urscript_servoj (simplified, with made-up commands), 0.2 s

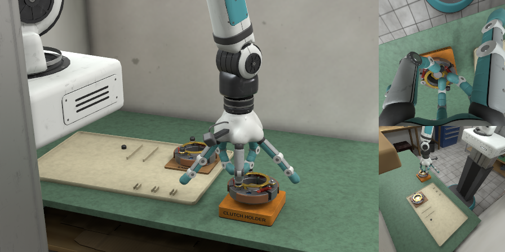R joints 18 51 113 0 16 -47, 489 -136 89, 0 0 -100, 87 49 0, 21, tips 0 -19 133, 110 -36 132, 11 15 133, -11 15 132, -112 -37 129. Torso joints 858. Base. Camera -559 -677 667, 79 49 -37, 52 -85 -2
servoj([0.3084, 0.8854, 1.9717, 0.0068, 0.2852, -0.8214])
rq_move(221)
set_thumb([0.000, -0.019, 0.133])
set_index([0.110, -0.036, 0.132])
set_middle([0.011, 0.015, 0.133])
set_ring([-0.011, 0.015, 0.132])
set_little([-0.112, -0.037, 0.129])
set_torso([0.858])
set_base([0.000, 0.000, 0.0000])

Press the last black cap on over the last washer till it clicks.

servoj([0.2495, 0.8617, 1.9744, 0.0059, 0.3075, -0.7623])
rq_move(220)
set_thumb([0.000, -0.018, 0.133])
set_index([0.114, -0.038, 0.127])
set_middle([0.011, 0.016, 0.133])
set_base([0.000, 0.000, 0.0001])
